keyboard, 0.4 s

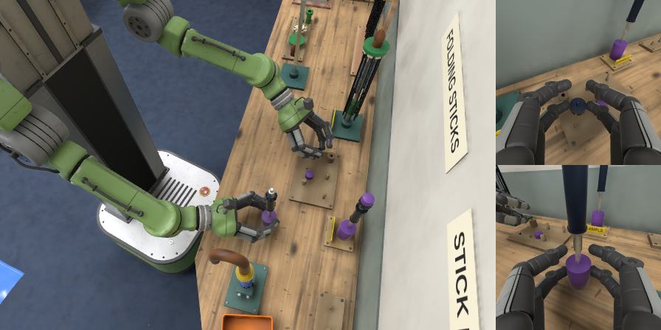R 37 784 305, 94 31 14, 15 0 -99, 29, tips 18 -23 147, 18 22 147, -18 23 147, -18 -23 146. L 175 757 482, 61 53 -59, -70 0 -72, 20, tips 18 18 147, 18 -18 146, -18 -20 148, -18 20 148. Base. Camera 832, -2 87 50, 100 2 0

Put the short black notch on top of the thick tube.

L> a36 r57 s55 e11 middle 0 2 -1 ring 0 -1 -1
